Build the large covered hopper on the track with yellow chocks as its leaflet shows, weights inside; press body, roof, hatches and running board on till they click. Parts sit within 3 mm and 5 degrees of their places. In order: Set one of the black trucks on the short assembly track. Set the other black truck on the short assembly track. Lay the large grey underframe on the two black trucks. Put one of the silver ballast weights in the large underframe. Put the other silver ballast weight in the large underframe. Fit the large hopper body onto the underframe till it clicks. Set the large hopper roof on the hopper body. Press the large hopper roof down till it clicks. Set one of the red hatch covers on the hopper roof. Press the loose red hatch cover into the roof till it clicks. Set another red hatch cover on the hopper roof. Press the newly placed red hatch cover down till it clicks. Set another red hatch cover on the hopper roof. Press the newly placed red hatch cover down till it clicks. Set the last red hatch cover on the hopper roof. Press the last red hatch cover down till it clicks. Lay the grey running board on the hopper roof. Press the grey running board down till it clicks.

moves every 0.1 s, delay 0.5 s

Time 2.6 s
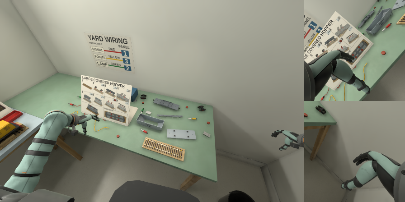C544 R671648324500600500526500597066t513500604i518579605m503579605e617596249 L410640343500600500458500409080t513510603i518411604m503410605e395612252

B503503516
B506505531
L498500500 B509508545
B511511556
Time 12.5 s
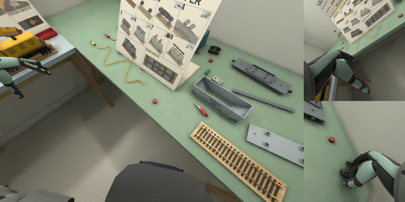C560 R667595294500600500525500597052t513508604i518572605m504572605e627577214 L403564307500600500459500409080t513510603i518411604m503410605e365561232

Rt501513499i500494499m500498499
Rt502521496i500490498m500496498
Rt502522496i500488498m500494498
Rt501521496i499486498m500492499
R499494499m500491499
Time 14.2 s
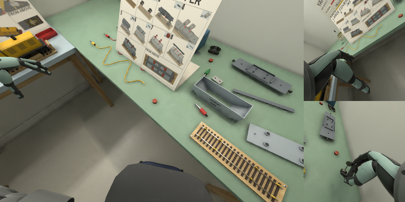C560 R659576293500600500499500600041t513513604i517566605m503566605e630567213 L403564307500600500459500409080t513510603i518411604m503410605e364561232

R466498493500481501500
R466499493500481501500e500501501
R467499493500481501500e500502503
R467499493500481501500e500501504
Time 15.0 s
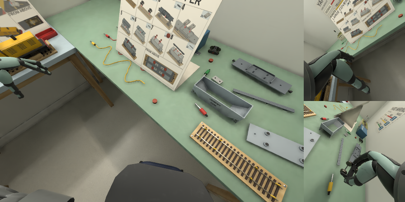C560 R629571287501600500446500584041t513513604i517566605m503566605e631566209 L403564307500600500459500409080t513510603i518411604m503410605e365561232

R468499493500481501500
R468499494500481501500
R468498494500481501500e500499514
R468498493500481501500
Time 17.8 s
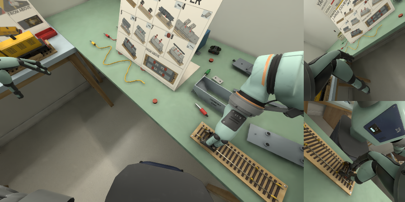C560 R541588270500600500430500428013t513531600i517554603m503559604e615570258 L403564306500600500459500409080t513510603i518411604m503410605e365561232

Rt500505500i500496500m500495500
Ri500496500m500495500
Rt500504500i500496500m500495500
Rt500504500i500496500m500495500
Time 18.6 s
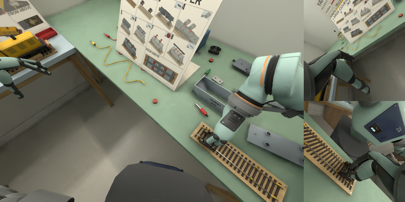C560 R541588270500600500431500428006t513531604i518549605m503550605e614571258 L403564306500600500459500409080t513510603i518411604m503410605e365561232

R500493499500499500500t500481500i500519500m500519500
R500495499500498500500t500480500i500519500m500518500
R499498498500498500500t500483500i500516500m500516500
R499499498500497500500
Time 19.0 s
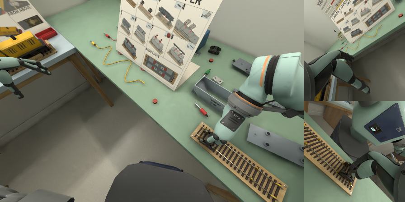C560 R541588270500600500431500428001t513533604i518546605m503546605e614571258 L403564306500600500459500409080t513510603i518411604m503410605e365561232

R499499498500497500500
R499499498500497500500
R499499498500497500500
R499498498500497500500
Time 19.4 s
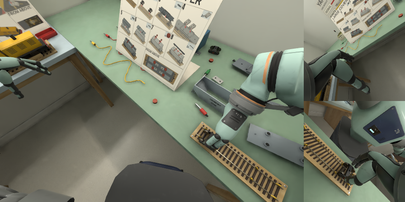C560 R541586270500600500432500427044t513511605i518568605m503569605e614569259 L403564306500600500459500409080t513510603i518411604m503410605e365561232

R500498498500497500500
R500499498500497500500
R499499498
R500500498501498500500
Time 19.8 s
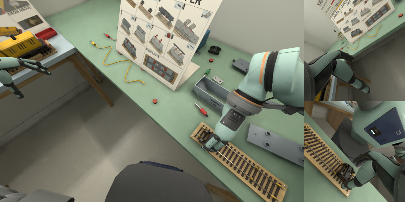C560 R540586270500600500435500424066t513500605i518578605m503579605e613569260 L403564306500600500459500409080t513510603i518411604m503410605e365561232

R500503499
R500506499500500501500
R501508499
R501509499500500500500
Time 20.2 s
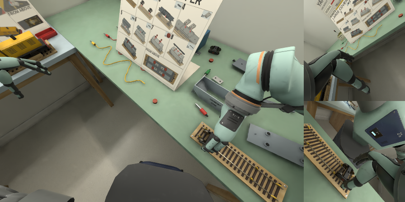C560 R540586270500600500438500421066t513500605i518578605m503579605e613568262 L403564306500600500459500409080t513510603i518411604m503410605e365561232

R501508499
R500505499
R500502499
hold
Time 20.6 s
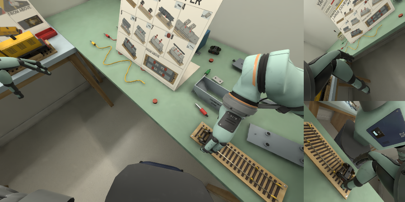C560 R539588269500600500440500420066t513500605i518578605m503579605e612570261 L403564306500600500459500409080t513510603i518411604m503410605e365561232

hold
hold
hold
hold
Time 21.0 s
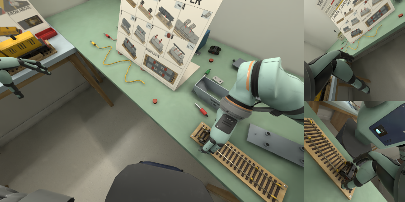C560 R539592270500600500440500420066t513500605i518578605m503579605e612572260 L403564306500600500459500409080t513510603i518411604m503410605e365561232

R502499499
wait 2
Rt500501500i500499500m500498500
Rt500504500i500495500m500495500
hold
Rt500504500i500496500m500495500
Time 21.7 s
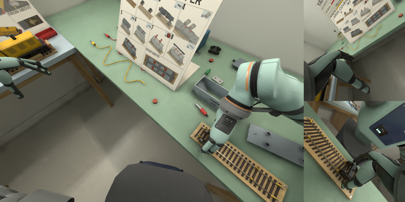C560 R540592270500600500440500420066t513500605i518578605m503579605e612572260 L403564306500600500459500409080t513510603i518411604m503410605e365561232

Rt500504500i500495500m500495500
Rt500504500m500495500
Rt500504500i500495500m500495500
Rt500504500i500495500m500495500
Rt500504500i500495500m500495500
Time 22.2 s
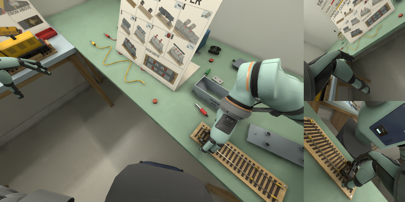C560 R540592270500600500440500420059t513503605i518574605m503574605e612572260 L403564306500600500459500409080t513510603i518411604m503410605e365561232

Rt500504500i500495500m500495500
Rt500504500i500499500m500495500
Rt499500500m500499500
Rt500507499i500495499m500498499
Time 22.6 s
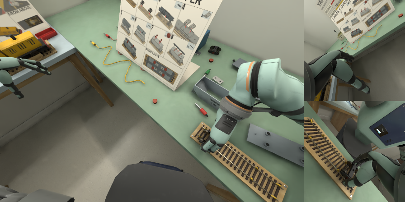C560 R540592270500600500440500420048t513508605i518568605m503568605e612572260 L403564306500600500459500409080t513510603i518411604m503410605e365561232

Rt500515498i500490498m500496498
Rt501522496i500486497m500493498
hold
R501498499t501521496i499485497m500492498
R501495499
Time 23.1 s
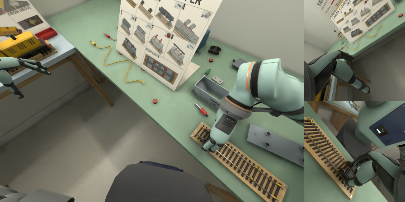C560 R540592270500600500440500420044t513509605i518567606m503564606e612572260 L403564306500600500459500409080t513510603i518411604m503410605e365561232

R501492499
R502490499500502500500
R503490500500504500500
R504493501500505500500
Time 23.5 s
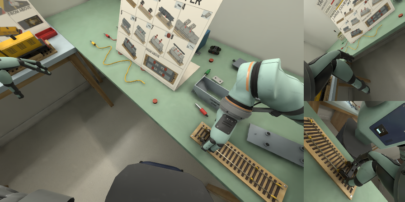C560 R540592269500600500440500420041t513511604i518565605m503564605e612572260 L403564306500600500459500409080t513510603i518411604m503410605e365561232

R504496501500506500500
R504498501500505500500e502504495
R503499501500503500500
R501499500500502500500
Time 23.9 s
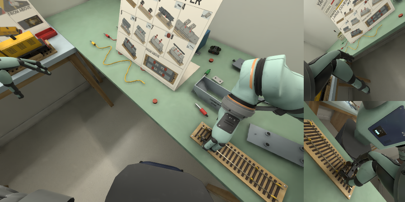C560 R540590269500600500439500421041t513511604i517565605m503564605e613570260 L403564306500600500459500409080t513510603i518411604m503410605e365561232

hold
hold
R500499498500497500500
R499498498500495499500
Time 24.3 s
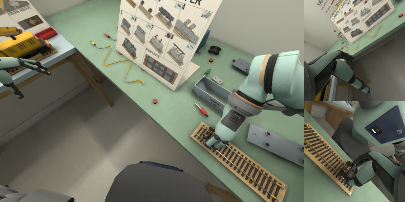C560 R541588270500600500433500426041t513511604i517565605m503564605e614570258 L403564306500600500459500409080t513510603i518411604m503410605e365561232

R498499498500494499500
R498501498500494500500
hold
hold
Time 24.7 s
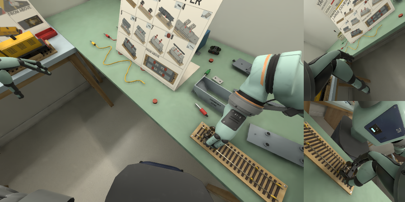C560 R542588271500600500431500427041t513511604i517565605m503564605e615570258 L403564307500600500459500409080t513510603i518411604m503410605e365561232

hold
R501500499
R501501500500499500500
R500503500
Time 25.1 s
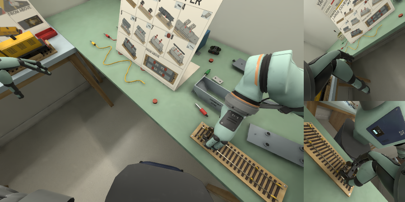C560 R541588270501600500438500422041t513511604i517565605m503564605e613570260 L403564307500600500459500409080t513510603i518411604m503410605e365561232

R500504499
R501503499
R501503499
R500503499
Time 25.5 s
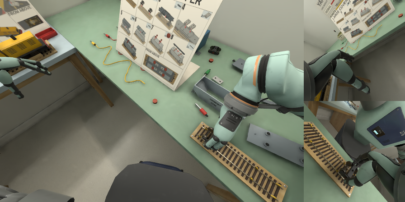C560 R541589270501600500439500421041t513511604i517565605m503564605e613570260 L403564307500600500459500409080t513510603i518411604m503410605e365561232

R500502499
hold
R500500498
R499501498
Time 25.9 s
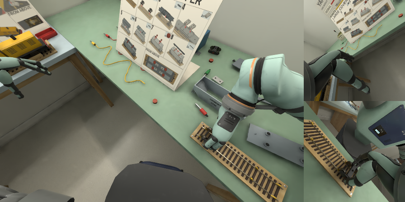C560 R541591270501600500439500421041t513511604i517565605m503564605e613571260 L403564306500600500459500409080t513510603i518411604m503410605e365561232

R499500498
hold
R501500499
hold
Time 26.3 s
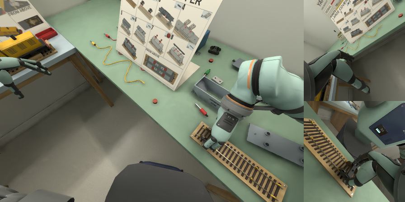C560 R541592270501600500439500421041t513511604i517565605m503564605e612572260 L403564307500600500459500409080t513510603i518411604m503410605e365561232

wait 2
R501499500t500517498i500490499m501495499
Rt500506500i500497500m500498500
R501498500t500499500i500501500m500501500
Rt500499500
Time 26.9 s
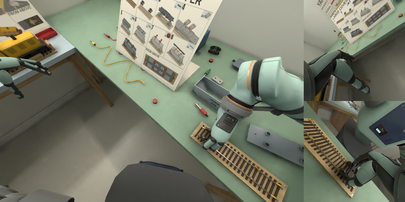C560 R540592270501600500439500421041t513511604i517564605m503563605e612572260 L403564307500600500459500409080t513510603i518411604m503410605e365561232

R501498500t500498500i500502500m500502500
R502496500t500498500i500502500m500502500
R501489500t500495500i500505500m500507500
R500480501500502500500t500491500i500512500m500514500
R496473508500508500500i500510500m500512500
R491470516500515500500t500495500m500507500
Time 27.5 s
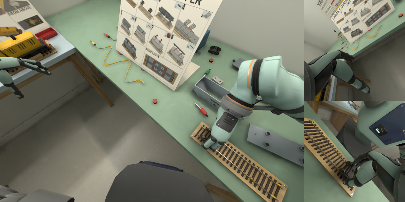C560 R541592271501600500439500421045t513509604i517567605m503565605e612572260 L403564307500600500459500409080t513510603i518411604m503410605e365561232

R487471524500519500500t500499500e492487515
R485473529500520500500
R485476531500521500500
R488479532500521501500
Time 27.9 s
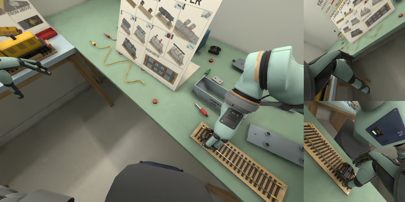C560 R540586272501600500437500423060t513503605i517575605m503575605e613568261 L403564307500600500459500409080t513510603i518411604m503410605e365561232

R495483533501522501500
R503486533501522500500
R511490532501521500500
R517493530501521500500
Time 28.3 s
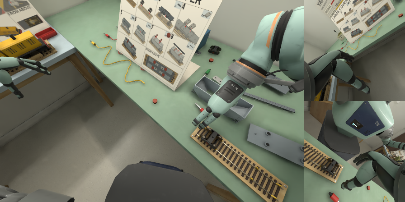C560 R534573283502600499417501444066t513500605i517578605m503579605e610560268 L403564306500600500459500409080t513510603i518411604m503410605e365561232

R522495528501522500500e508501491
R525498525502522500500
R527500522501522500500
R527501520501521500500
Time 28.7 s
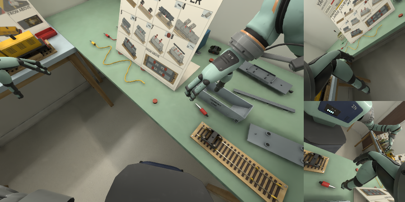C560 R533567298501600498404500473066t513500605i517578605m503579605e608555271 L403564306500600500459500409080t513510603i518411604m503410605e365561232

R528501519501521500500
R528501519501521499500
R528502518501521499500
R528502517501521500500
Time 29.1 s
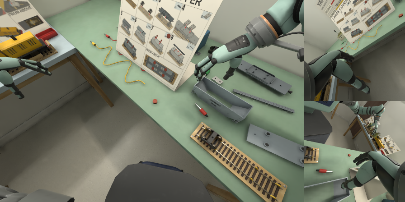C560 R542566310500600498400500506066t513500605i517579605m503579605e611554268 L403564307500600500459500409080t513510603i518411604m503410605e365561232

R528502516500521500500
R528502516500521499500
R528502517501522499500
R528502517501522499500
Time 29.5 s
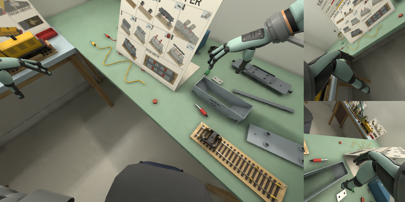C560 R554567320500600499407500537066t513500605i517579605m503579605e616554262 L403564307500600500459500409080t513510603i518411604m503410605e365561232

R527502517501521500500
R527502517501521500500
R527503519500521499500e499501502
R526503520500521499500e497502506
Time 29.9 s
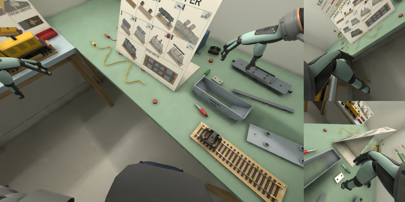C560 R566568328499600499424500565066t513500605i517579605m503579605e620553258 L403564307500600500459500409080t513510603i518411604m503410605e365561232

R525503522501521499500e495502508
R523503524501521499500
R519504527501521499500
R514507530501521499500
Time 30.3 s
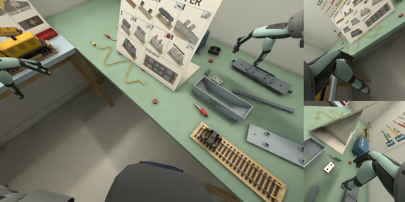C560 R579570337499600499452500588066t513500605i517579605m503579605e621551256 L403564307500600500459500409080t513510603i518411604m503410605e365561232

R505507532501521499500
R496508534501522499500
R485508533501522499500
R477508530501521499500
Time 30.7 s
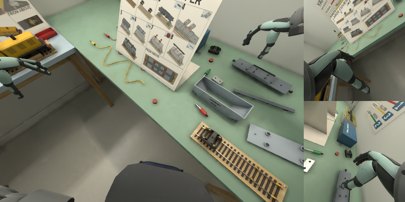C560 R589572348499600499483500599066t513500605i517579605m503579605e618551260 L403564306500600500459500409080t513510603i518411604m503410605e365561232

R472508529501520499500
R471508528501520499500
R474509524501517499500
R478510519501514499500
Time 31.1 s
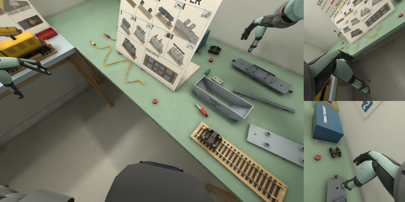C560 R590575361499600499512501599066t513500605i517579605m503579605e611551268 L403564306500600500459500409080t513510603i518411604m503410605e365561232

R485510511501510499500
R491509505501506499500
R496505501
R499500499500501500500
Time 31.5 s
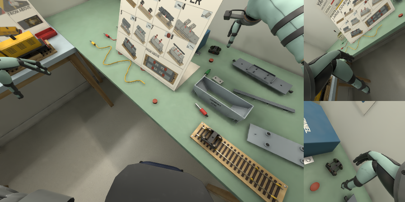C560 R579579374499600500541501591066t513500605i517579605m503579605e594550281 L403564306500600500459500409080t513510603i518411604m503410605e365561231

hold
hold
R500499498
hold
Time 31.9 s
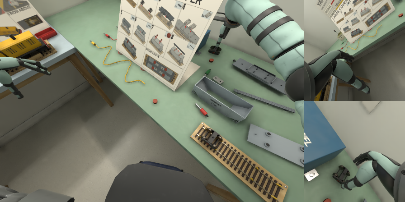C560 R573584379500600500553500585066t513500605i517579605m503579605e582550287 L403564306500600500459500409080t513510603i518411604m503410605e365561231

R500499498
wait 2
R500502498
R499507497
R500510497
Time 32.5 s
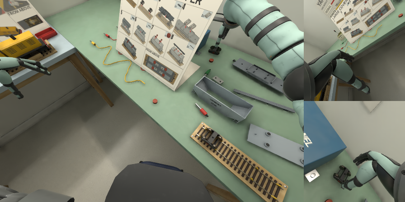C560 R573585379500600500553500585066t513500605i517579605m503579605e581550287 L403564306500600500459500409080t513510603i518411604m503410605e365561231

R500511498
R500512498
R500513498
R500511498500499500500
R501507498
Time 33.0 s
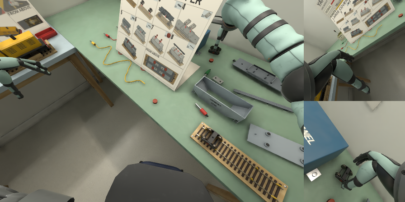C560 R572587379500600500553500585066t513500605i517579605m503579605e581551287 L403564306500600500459500409080t513510603i518411604m503410605e365561231

R501502498
hold
hold
hold
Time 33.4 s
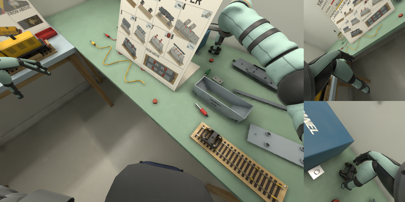C560 R572594379500600500553500585066t513500605i517579605m503579605e581554287 L403564306500600500459500409080t513510603i518411604m503410605e365561231

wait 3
Rt500505500i500495500m501495500
hold
Ri500495500m500495500
Rt500504500i500495500m500495500
Rt500504500i500495500m500495500
Rt500504500i500495500m500495500
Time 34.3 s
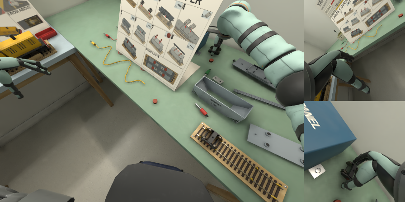C560 R572595379500600500553500585066t513500605i517578605m503579605e581555287 L403564306500600500459500409080t513510603i518411604m503410605e365561231

Rt500504500i500495500m500495500
Rt500504500i500495500m500495500
Rt500504500i500495500m500495500
Rt500499500i500495500m500495500
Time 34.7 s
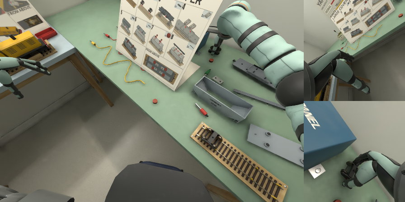C560 R572595379500600500553500585054t513506605i517572605m503572605e581555287 L403564306500600500459500409080t513510603i518411604m503410605e365561231

Rt500504500i500498500m500499500
Rt500513498i500494499m500498499
Rt501522496i500490498m500496498
Rt501522496i500488498m500494498
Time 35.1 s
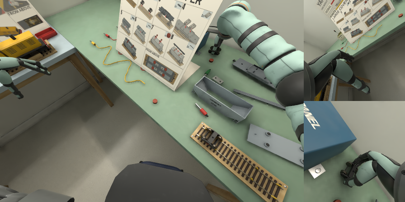C560 R572595379500600500553500585044t513509605i517566605m504567605e581555287 L403564306500600500459500409080t513510603i518411604m503410605e365561231

Rt502521496i500485497m500491498
hold
R500494498
R498487499501501500500t501521496
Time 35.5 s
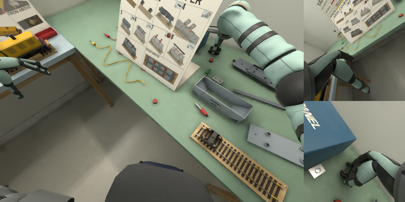C560 R572595379500600500553500585042t513511604i517565605m504566605e581555287 L403564306500600500459500409080t513510603i518411604m503410605e365561231

R497480495502498500500
R497473488503494500500
R503475481503490500500
R508486477502488500500e534501483
R512494476502487500500
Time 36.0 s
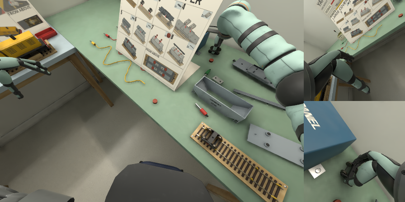C560 R572593379500600500553500585041t513511604i518564605m503565605e581554287 L403564306500600500459500409080t513510603i518411604m503410605e365561231

R514497477502487499500
R513497479501488499500
R512497481501489500500
R511497482501489500500
